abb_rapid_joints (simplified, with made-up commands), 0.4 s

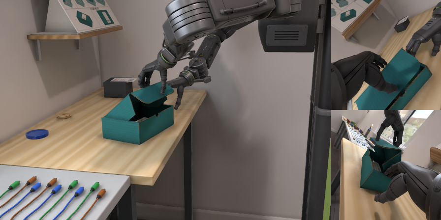R joints 64 45 -111 112 -31 -23 104, 442 -20 847, 23 40 -89, 59 66 46, 60, tips 12 3 105, 18 75 106, 3 77 104, -11 76 102, -23 78 91. L joints 82 53 -108 128 24 -50 73, 462 101 935, 16 -8 -98, -86 48 -18, 60, tips 13 -3 105, 17 -75 106, 3 -75 106, -11 -76 102, -23 -77 91. Torso joints 756. Base. Camera 110 1321 1221, 24 -93 -28, -97 -24 -3
T_ROB_R: MoveAbsJ [64.4,44.6,-110.7,111.5,-31.2,-23.0,103.5], v10, fine, tool0;
T_ROB_R: g_MoveTo 60.5;
T_ROB_R: Set_thumb [12.5,2.9,104.7];
T_ROB_R: Set_index [17.9,75.3,105.5];
T_ROB_R: Set_middle [3.4,76.6,104.3];
T_ROB_R: Set_ring [-10.9,76.0,102.0];
T_ROB_R: Set_little [-23.5,77.6,90.8];
T_ROB_L: MoveAbsJ [82.1,53.3,-107.6,128.3,24.2,-50.1,72.5], v10, fine, tool0;
T_ROB_L: g_MoveTo 59.8;
T_ROB_L: Set_thumb [12.6,-2.6,104.6];
T_ROB_L: Set_index [17.0,-74.7,105.7];
T_ROB_L: Set_middle [3.3,-75.3,105.6];
T_ROB_L: Set_ring [-10.8,-76.4,102.3];
T_ROB_L: Set_little [-22.9,-77.5,90.8];
Set_torso [756.2];
Set_base [0.0,0.0,0.0];

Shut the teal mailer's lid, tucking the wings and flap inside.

T_ROB_R: MoveAbsJ [63.8,44.0,-110.5,110.4,-31.3,-22.8,103.7], v20, fine, tool0;
T_ROB_R: g_MoveTo 60.0;
T_ROB_R: Set_thumb [12.6,3.0,104.7];
T_ROB_R: Set_index [18.0,75.5,105.5];
T_ROB_R: Set_middle [3.3,75.6,105.1];
T_ROB_R: Set_ring [-10.9,76.2,102.0];
T_ROB_R: Set_little [-23.5,77.6,91.1];
T_ROB_L: MoveAbsJ [69.8,54.6,-104.3,125.0,-0.7,-45.1,83.1], v150, fine, tool0;
T_ROB_L: g_MoveTo 59.2;
T_ROB_L: Set_thumb [12.3,-2.6,104.5];
T_ROB_L: Set_index [18.0,-74.7,105.7];
T_ROB_L: Set_middle [3.3,-75.4,105.6];
T_ROB_L: Set_ring [-10.8,-76.0,102.3];
T_ROB_L: Set_little [-22.9,-77.5,91.0];
Set_base [0.1,0.1,0.0];
